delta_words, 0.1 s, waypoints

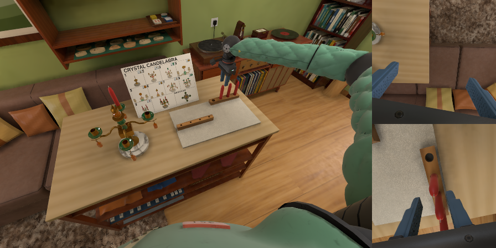R 209 545 762, 0 100 0, -34 0 94, 40. L -722 151 288, 0 100 0, -99 0 -16, 110. Base. Head -9 50. Camera 706, -3 78 63, 100 4 0

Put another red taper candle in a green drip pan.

R left 1 down 13 L left 2 up 1 near 2 tipaway 0 B500500500 E502500
